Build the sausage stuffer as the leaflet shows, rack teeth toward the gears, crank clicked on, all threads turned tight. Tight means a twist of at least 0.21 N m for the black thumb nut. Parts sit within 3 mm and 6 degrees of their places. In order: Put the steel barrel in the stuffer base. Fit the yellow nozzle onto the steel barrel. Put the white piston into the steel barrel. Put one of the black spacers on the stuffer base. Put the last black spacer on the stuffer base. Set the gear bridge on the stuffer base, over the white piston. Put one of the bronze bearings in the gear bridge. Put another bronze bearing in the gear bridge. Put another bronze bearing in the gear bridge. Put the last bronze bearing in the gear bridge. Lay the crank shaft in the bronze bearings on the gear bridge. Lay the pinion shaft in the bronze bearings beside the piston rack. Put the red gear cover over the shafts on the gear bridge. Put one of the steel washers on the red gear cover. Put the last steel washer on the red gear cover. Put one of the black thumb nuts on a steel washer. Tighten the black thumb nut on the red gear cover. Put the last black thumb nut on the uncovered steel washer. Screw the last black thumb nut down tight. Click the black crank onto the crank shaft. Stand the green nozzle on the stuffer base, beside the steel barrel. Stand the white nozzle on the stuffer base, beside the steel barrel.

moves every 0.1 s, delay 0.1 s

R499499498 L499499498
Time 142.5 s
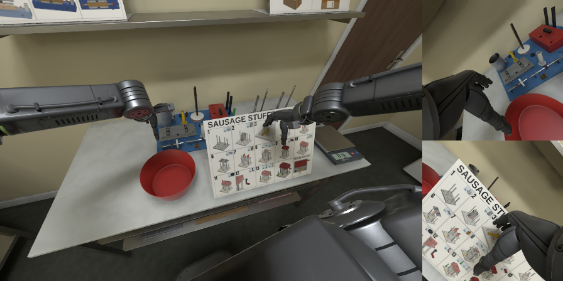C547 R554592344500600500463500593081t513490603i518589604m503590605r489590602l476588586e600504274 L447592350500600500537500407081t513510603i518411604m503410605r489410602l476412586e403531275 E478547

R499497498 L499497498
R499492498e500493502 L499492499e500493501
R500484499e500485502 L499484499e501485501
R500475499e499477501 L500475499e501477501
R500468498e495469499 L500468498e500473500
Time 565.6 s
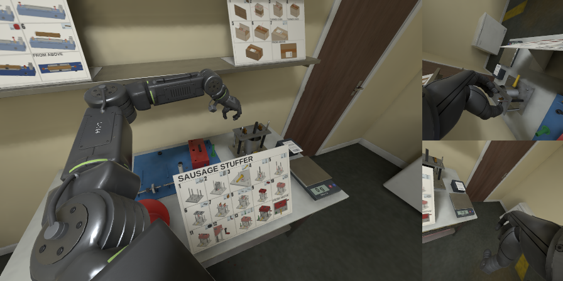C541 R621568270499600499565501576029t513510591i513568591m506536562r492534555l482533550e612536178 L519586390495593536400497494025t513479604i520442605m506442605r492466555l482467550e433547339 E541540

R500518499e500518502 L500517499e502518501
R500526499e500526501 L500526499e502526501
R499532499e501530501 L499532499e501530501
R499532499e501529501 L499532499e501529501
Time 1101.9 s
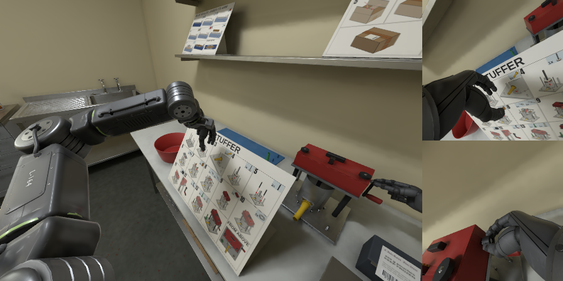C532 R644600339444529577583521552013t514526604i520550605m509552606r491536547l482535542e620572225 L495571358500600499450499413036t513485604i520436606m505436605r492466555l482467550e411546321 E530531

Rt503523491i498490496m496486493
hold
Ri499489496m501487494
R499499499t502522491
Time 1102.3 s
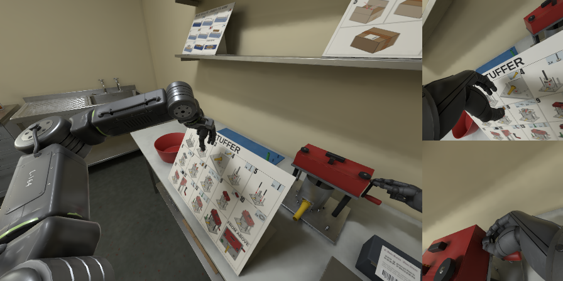C532 R644600340444529577583521552012t514526604i520550605m506552606r491536547l482535542e619571225 L495571358500600499450499413036t513485604i520436606m505436605r492466555l482467550e411546321 E530531

hold
hold
hold
Rt501511496i499494498m500493497
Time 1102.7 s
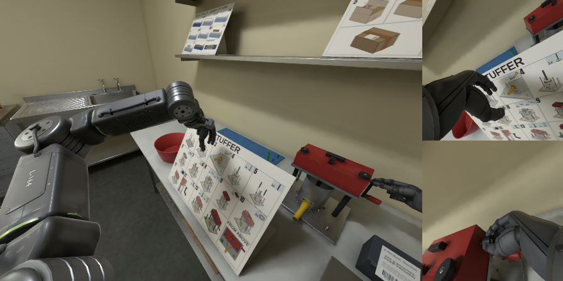C532 R644600340444529577583521552012t514526604i520550605m505552606r491536547l482535542e619571225 L495571358500600499450499413036t513485604i520436606m505436605r492466555l482467550e411546321 E530531

Rt500501500i500499500m500499500
Rt500499500i500501500m500501500
Rt500499500i500502500m500502500
Rt501499500i500503500m500502500
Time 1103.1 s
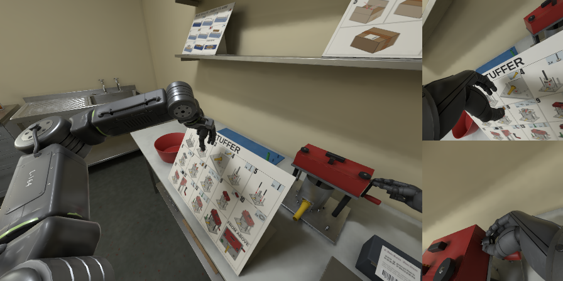C532 R644600340444529577583521552016t514524604i520551605m505553607r491536547l482535542e619571225 L495571358500600499450499413036t513485604i520436606m505436605r492466555l482467550e411546321 E530531

Rt501498500i500503500m500503500
Rt500493500i500508500m500508499r500500502l500499503
Rt499493500i500509500m500508499r500499503l500499502
Rr500498506l501498505
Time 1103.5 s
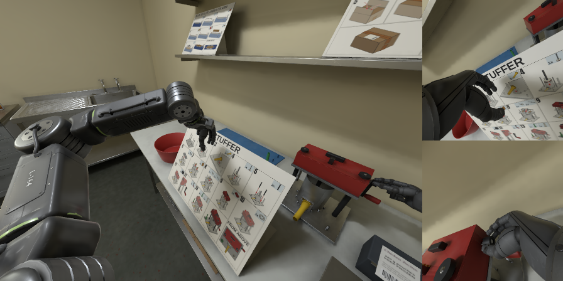C532 R644600340444529577583521552023t514521604i520555605m505558607r491536547l482535543e620571225 L495571358500600499450499413036t513485604i520436606m505436605r492466555l482467550e411546321 E530531

Rm501502499l500499502
Rt499499500r500500503l501498503
Rr500500502l501499502
hold
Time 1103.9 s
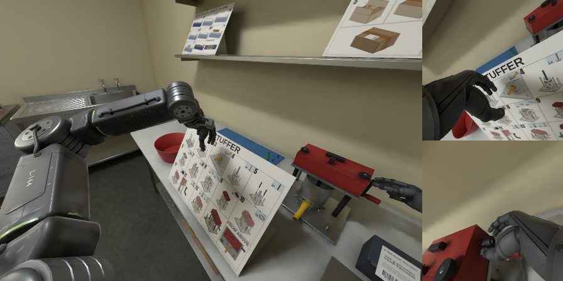C532 R644600340444529577583521552034t513516604i520562605m505563605r491534553l482532548e619571225 L495571358500600499450499413036t513485604i520436606m505436605r492466555l482467550e411546321 E530531

Rr500500502l500500501
Rl500500501
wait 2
R508499487l500501501
R518499475
R525499465
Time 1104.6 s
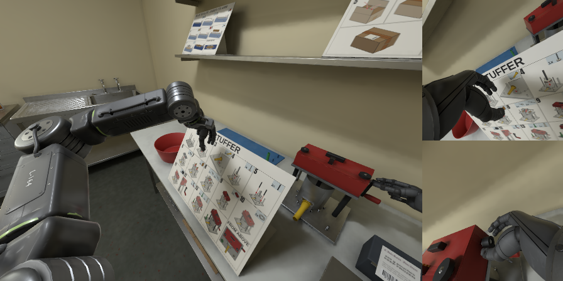C532 R645600338444529577583521552034t513516604i520562605m506563605r491534555l482533550e620572225 L495571358500600499450499413036t513485604i520436606m505436605r492466555l482467550e411546321 E530531

R526499464
R519499473
R511499485
hold
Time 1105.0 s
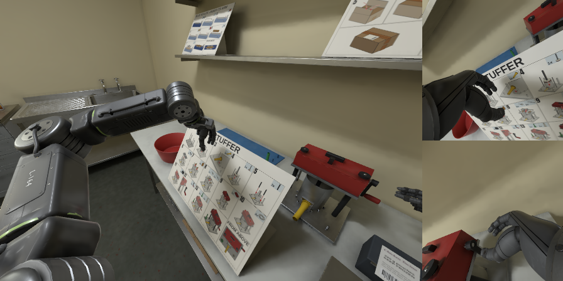C531 R653600328444529577583521552034t513516604i520562605m506563605r491534555l482533550e621573218 L495571358500600500450499413036t513485604i520436606m505436605r492466555l482467550e411546322 E530531

hold
hold
hold
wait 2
R499499499
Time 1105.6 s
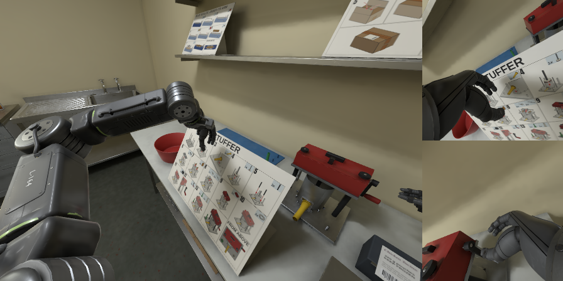C532 R653600328444529577583521552034t513516604i520562605m506563605r491534555l482533550e621574217 L495571358500600499450499413036t513485604i520436606m505436605r492466555l482467550e411546321 E530531

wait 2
Ri500501500m500499500
Rt500495501i499507501m499492496
Rt500485501i496516501m499482485
Rt500478500i494522499m499476469
Rt500479498i495519497m500483465
Rm501492478
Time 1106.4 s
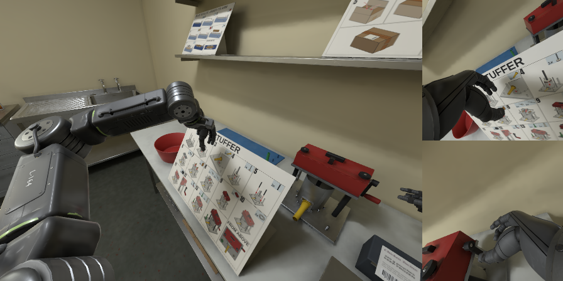C531 R653600328444529577583521552046t513502606i517579607m504544589r491534555l482533550e621574217 L495571358500600499450499413036t513485604i520436606m505436605r492466555l482467550e411546321 E530531

Ri498504499m501498490
Rm500500495
hold
R498496496499500498500t500504501i499490501
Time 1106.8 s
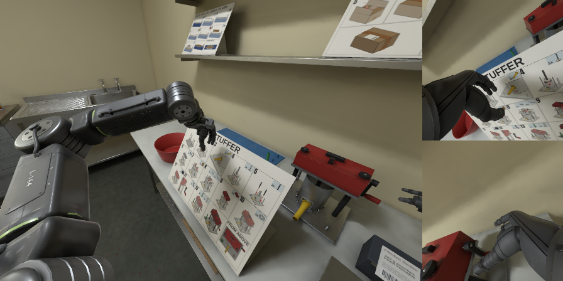C531 R653600328444529577583521552060t512490603i513589604m505536565r491534555l482533550e621574217 L495571358500600499450499413036t513485604i520436606m505436605r492466555l482467550e411546321 E530531

R495489491496500495500t500510501i500484501
R492480483493500492500t500513501i500485501
R489471476489500488500t500513500i500487500
R487466469487500486500t500511500i500487500e504452469 Le501501501
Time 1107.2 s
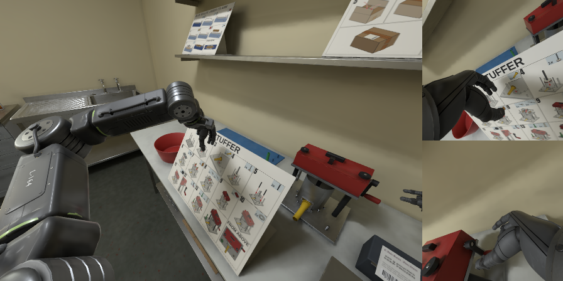C532 R652597326445534576584519551044t513499605i513574605m505537563r491534555l482533550e622570214 L495571358500600499450499413036t513485604i520436606m505436605r492466555l482467550e411546321 E530531

R486463467485500484500t500512500i500495500e501455469
R485462466485501484500t500511500i500495500e498463468
R485462466484501483500t500505499i500493499m500500499l500500499e496472469
R485462466484501483500t500498500i500499500m501500500l501500500e496479474
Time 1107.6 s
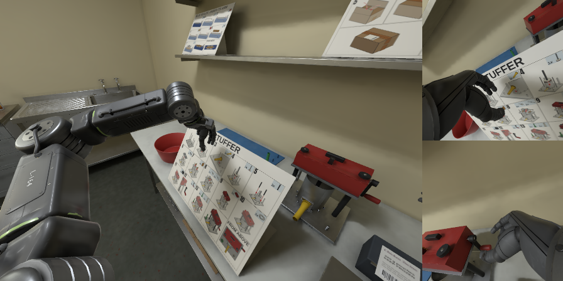C531 R649587316453554570586513549025t513513605i513564605m505536563r491534555l482533550e622556203 L495571358500600499450499413036t513485604i520436606m505436605r492466555l482467550e411546322 E530531

R486462466484501483500t500501500i500499500e495484475
R487464468485501484500t501509499i501492499m500501500r500500499l500500499
R488468472487500486500t500501500i500499500r500499500l500499500
R490475479489500489500t500501500i500502500
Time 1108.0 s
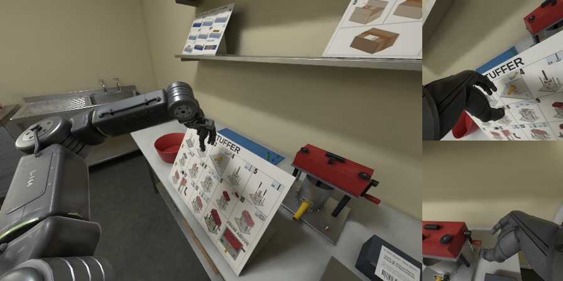C531 R644576305465572560589505546019t513516604i513560605m506537562r491534555l482533550e621550194 L495571358500600499450499413036t513485604i520436606m505436605r492466555l482467550e411546322 E530531

Rm500500501r500500501l500500501
R497492494
hold
hold
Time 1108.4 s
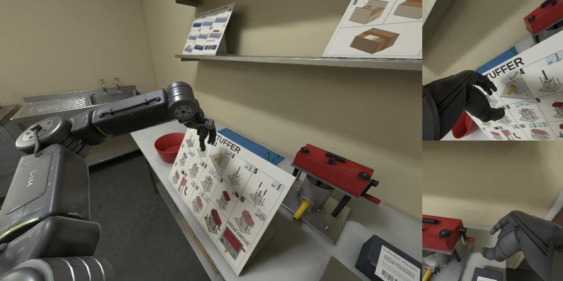C531 R643570300473580553589501545020t513517604i513561605m505537563r491534556l482533550e620548192 L495571358500600499450499413036t513485604i520436606m505436605r492466555l482467550e411546322 E530531

hold
B500500501
B501501506
B502503517
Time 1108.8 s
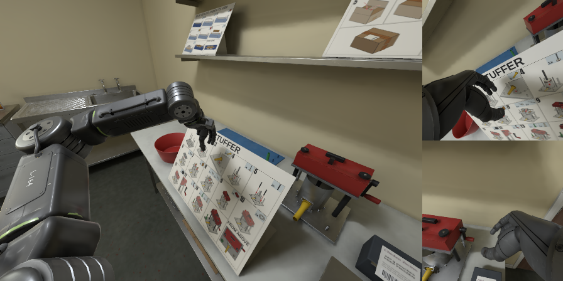C531 R643570300473581552589501545020t513517604i513562605m505537563r491534556l482533551e620548192 L495571358500600500450499413036t513485604i520436606m505436605r492466555l482467550e411546322 E530531

B503505529
B505507542
B506509553
B507510562
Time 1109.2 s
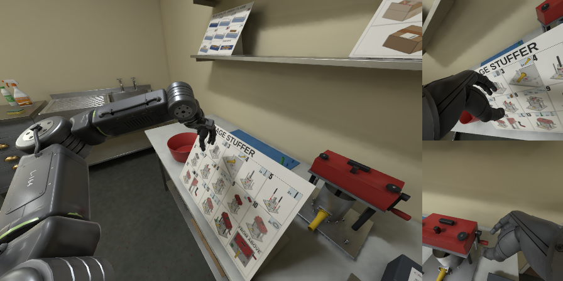C531 R642570300473581553589501545020t513517604i513562605m505537563r491534556l482533551e620548189 L495571359500600500450499413036t513485604i520436606m505436605r492466555l482467550e413546323 E530531

B508511568
B508512574
B508513577
B509513577
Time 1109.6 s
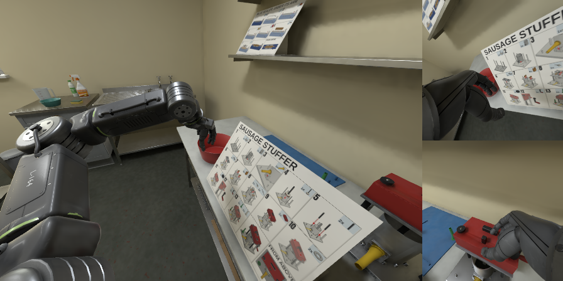C531 R642570300473581552589501545020t513517604i513562605m505537563r491534556l482533551e619548187 L495571358500600499450499413036t513485604i520436606m505436605r492466555l482467550e414546323 E530531

B509513575
B508512571
B507511565
B506510556
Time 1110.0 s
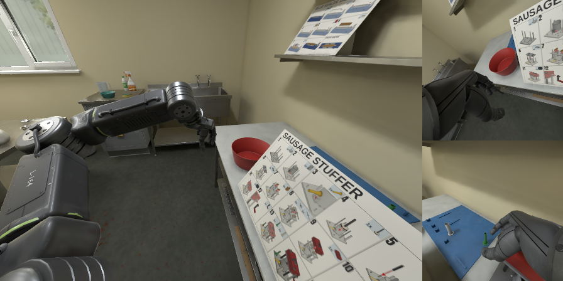C532 R642570299473581552589501545020t513517604i513562605m505537563r491534556l482533551e620548188 L495571358500600499450499413036t513485604i520436606m505436605r492466555l482467550e414546322 E530531

B505508546
B504506535
B503503522
B501501509
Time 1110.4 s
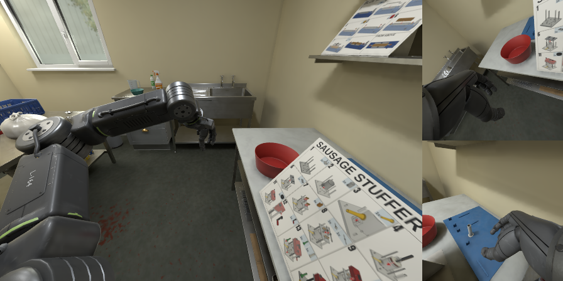C532 R643570299473581552589501545020t513517604i513562605m505537563r491534556l482533551e620548190 L495571358500600499450499413036t513485604i520436606m505436605r492466555l482467550e412546322 E530531

hold
hold
hold
hold
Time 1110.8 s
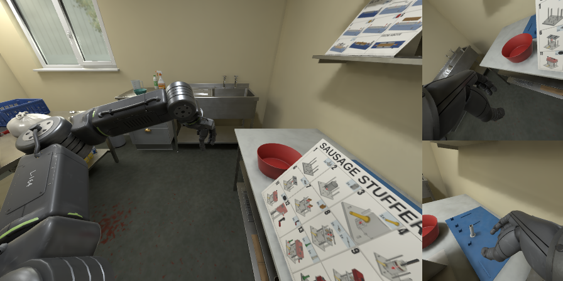C531 R642570300473581553589501545020t513517604i513562605m505537563r491534556l482533551e620548192 L495571358500600500450500413036t513485604i520436606m505436605r492466555l482467550e411546322 E530531

hold
E493500
E471502
E438504
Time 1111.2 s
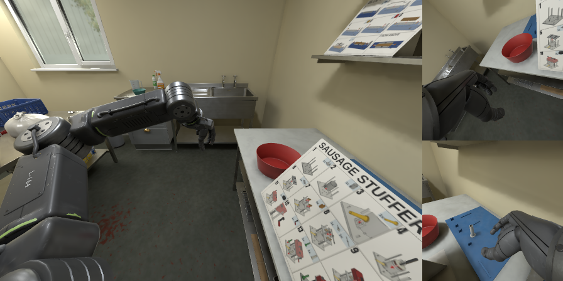C532 R642570302472581552588501547020t513517604i513562605m505537563r491534556l482533551e621548194 L493571358500600499451499413036t513485604i520436606m505436605r492466555l482467550e410546320 E529531

E403506
E377507
E363508
E365508
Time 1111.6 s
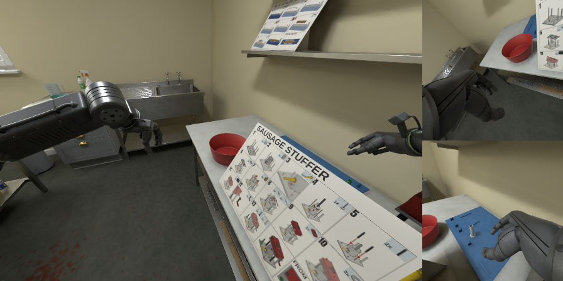C533 R601570353454581537563501578020t513517604i513562605m505537563r491534556l482533551e625548245 L443571346500600499490499401036t513485604i520436606m505436605r492466555l482467550e381545278 E506533

E381507
E410505
E446503
hold
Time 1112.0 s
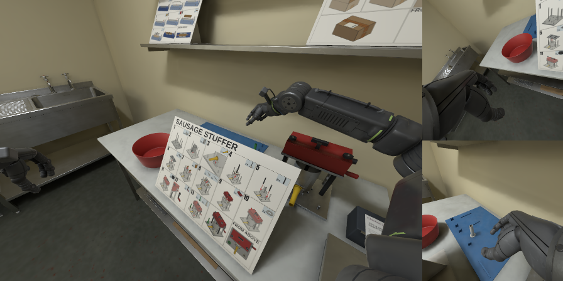C535 R531569387442581511519501598020t513517604i513562605m505537563r491534556l482533551e603547303 L394570306500600499538499407036t513485604i520436606m505436605r492466555l482467550e372545218 E478534

hold
hold
hold
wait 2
R505509506501500496500
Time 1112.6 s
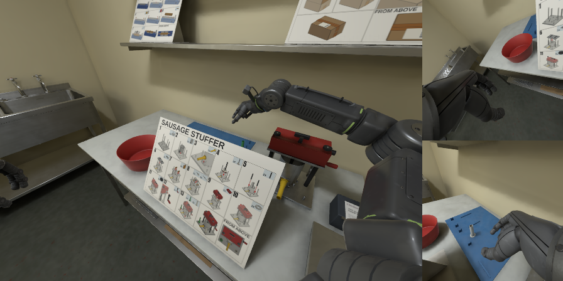C535 R523569389441581507513501599020t513517604i513562605m505537563r491534556l482533551e599547309 L390570300500600499543499410036t513485604i520436606m505436605r492466555l482467550e373545211 E475535

R510520514502500491500
R517533524503501486500
R521543531504501482500
R524548535505501479500
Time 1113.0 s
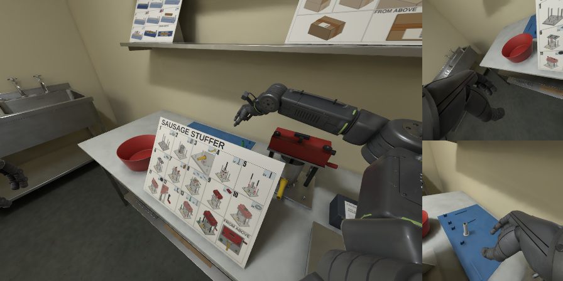C535 R526576394450586509513498599020t513517604i513562605m505537563r491534556l482533551e597547311 L390570300500600500543499410036t513485604i520436606m505436605r492466555l482467550e373545211 E475535

R525551537505501478500
R526552537505501477500e477503519
R526552537506501477500e473505522
R526552537506501477500e470505522
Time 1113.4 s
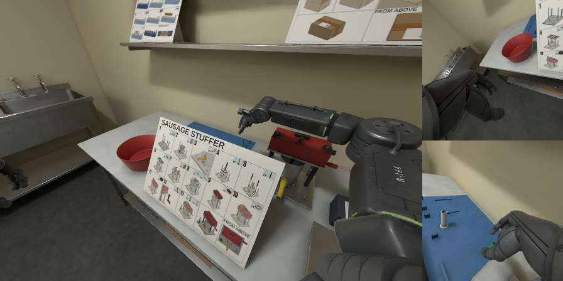C535 R535593406471595513513490599020t513517604i513562605m505537563r491534556l482533551e592549316 L390570300500600500543499410036t513485604i520436606m505436605r492466555l482467550e373545211 E475535

R525551536506501478500
R522546532505501480500
R518538527504501483500
R512524517503501489500
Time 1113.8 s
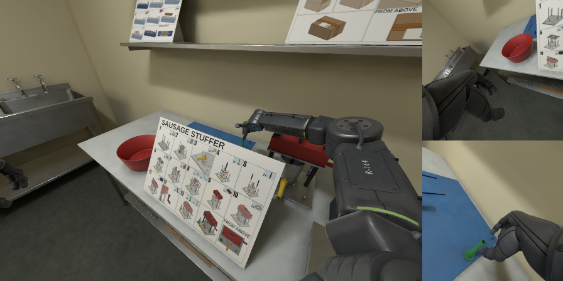C535 R544609418494598518510482598020t513517604i513562605m505537563r491534556l482533551e582551322 L390570300500600499543499410036t513485604i520436606m505436605r492466555l482467550e373545210 E475535

hold
R503503502
R501501499501500499500
R500500499
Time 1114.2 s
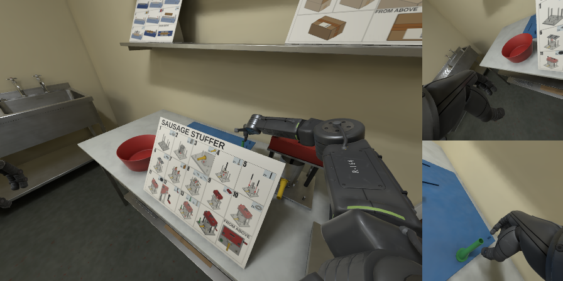C535 R546614421501598520509480598020t513517604i513562605m505537563r491534556l482533551e578554325 L390570300500600500543499410036t513485604i520436606m505436605r492466555l482467550e373545210 E475535

hold
hold
hold
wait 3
R500512504
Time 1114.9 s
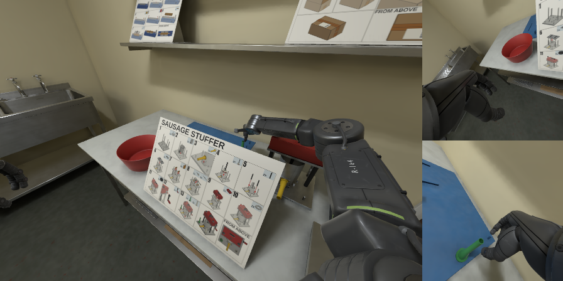C535 R546614421502598521509479597020t513517604i513562605m505537563r491534556l482533551e577554325 L390570300500600499543499410036t513485604i520436606m505436605r492466555l482467550e373545210 E475535

R499524508
R499531510
R500529508501501500500
R500520504
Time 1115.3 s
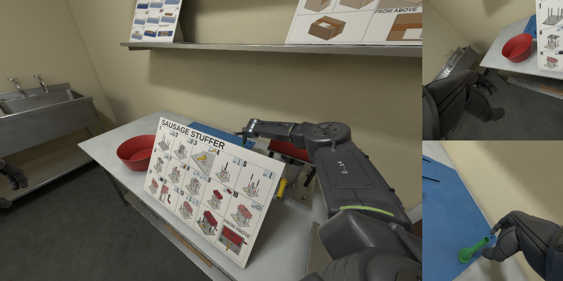C535 R546621424502598520509480598020t513517604i513562605m505537563r491534556l482533551e574557327 L390570300500600499543499410036t513485604i520436606m505436605r492466555l482467550e373545210 E475535

hold
hold
hold
hold
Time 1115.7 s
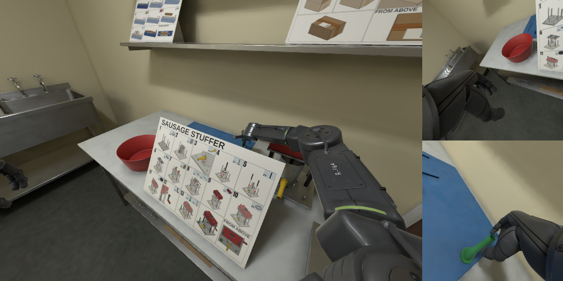C535 R546625425502598521510479597020t513517604i513562605m505537563r491534556l482533551e572560328 L390570300500600500543499410036t513485604i520436606m505436605r492466555l482467550e373545210 E475535

Rt500503500i500499500
Rt500505500i500496500
Rt500505500
Rt500504500i500496500
Rt500504500i500496500
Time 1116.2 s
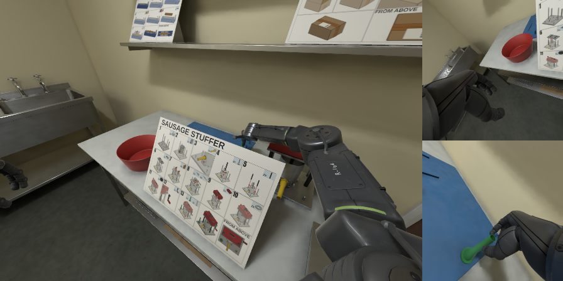C535 R546625425502598521510479597013t513522604i513558605m505537563r491534556l482533551e571560328 L390570300500600499543499410036t513485604i520436606m505436605r492466555l482467550e373545210 E475535

hold
Rt500503500i500496500
Rt500503500i500496500
Rt500504500
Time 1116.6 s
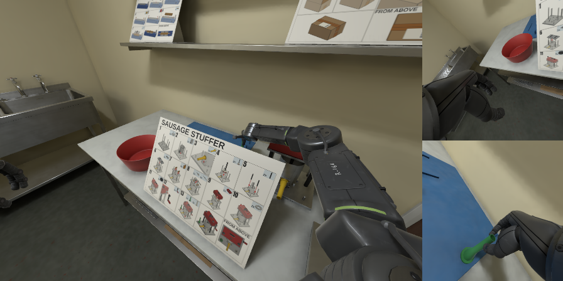C535 R546625425502598521510479597007t513525604i513554605m505537563r491534556l482533551e572560328 L390570300500600499543499410036t513485604i520436606m505436605r492466555l482467550e373545210 E475535

Ri500496500
Rt500501500i500498500
Rt500505498i501494498m500500498r500500498l500500498
Rm500500497l501500498
Rt500508498i501493498r500500497l501500498
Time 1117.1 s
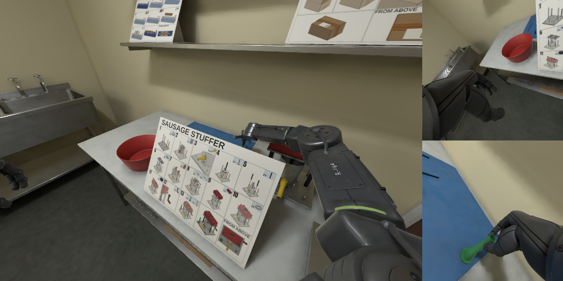C535 R546625425502598521510479597005t513527605i513552605m505537562r491534556l482533550e572560328 L390570300500600499543499410036t513485604i520436606m505436605r492466555l482467550e373545210 E475535

Rm500500497l501500498
Rr500500498
Rt501507498i501493498m500500497r500500498l500500498
Ri501492498r500500498l500500498
Rm500500497r500500498
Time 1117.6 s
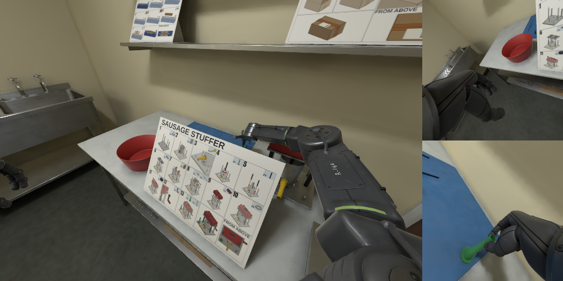C535 R546625425502598521510479597004t513528604i513552605m505537557r492534551l482533546e572560328 L390570300500600499543499410036t513485604i520436606m505436605r492466555l482467550e373545210 E475535

R500494499r500501498l500501498
R500486499t501508498m500500498
R500478499r500501498
R500474499499500499500m500500499l500501499e501486498
R500477498
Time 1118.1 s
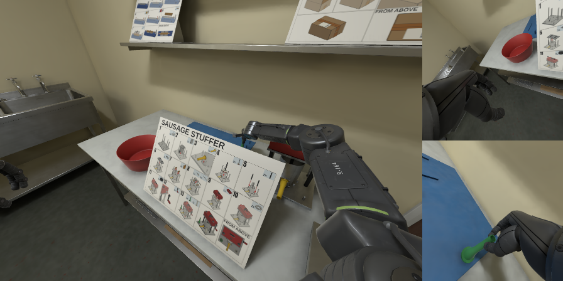C535 R546622425502598521510479597004t513528604i513551605m505537555r492534549l482534544e572559328 L390570300500600499543499410036t513485604i520436606m505436605r492466555l482467550e373545210 E475535

hold
R499492499500499500500
R500497499
hold
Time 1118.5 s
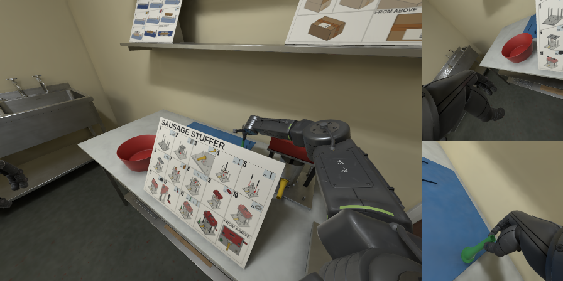C535 R546617425503598520509480597004t513528604i513551605m505537554r492535548l482535544e573556327 L390570300500600499543499410036t513485604i520436606m505436605r492466555l482467550e373545210 E475535

hold
hold
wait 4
R495490490
R489479480500499500500
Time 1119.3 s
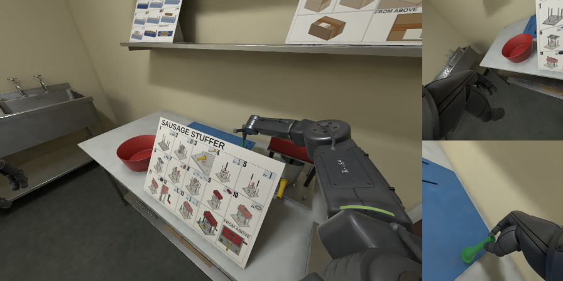C535 R546617425502598520509479597004t513528604i513551605m505537554r492535548l482535544e573556327 L390570300500600499543499410036t513485604i520436606m505436605r492466555l482467550e373545210 E475535

R482465467500498500500
R477457458500497500500t502509497i501492497r500501499
R474451453499496500500i501491497m500500499e525477483
R472449452499496500500l500500499
